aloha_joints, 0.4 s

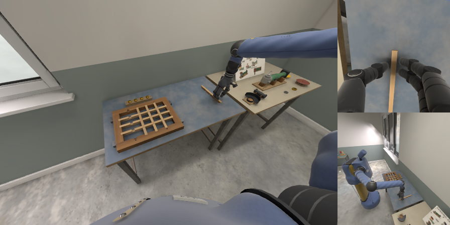R joints 111 50 -127 88 -69 15 15, 817 -486 56, -1 3 -100, -35 93 3, 24, tips 0 -24 176, 15 22 178, -15 22 178. Torso joints 630. Base. Head -5 47. Camera 136 -15 644, 67 -5 -74, -8 -100 0
[1.941, 0.877, -2.223, 1.538, -1.203, 0.267, 0.270, 0.16, 0.000, -0.024, 0.176, 0.015, 0.022, 0.178, -0.015, 0.022, 0.178, 0.630, 0.000, 0.000, 0.000, -0.085, 0.824]

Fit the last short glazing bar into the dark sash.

[1.934, 0.876, -2.222, 1.540, -1.196, 0.256, 0.274, 0.16, 0.000, -0.024, 0.177, 0.015, 0.022, 0.178, -0.015, 0.023, 0.178, 0.629, 0.000, 0.000, 0.000, -0.084, 0.824]
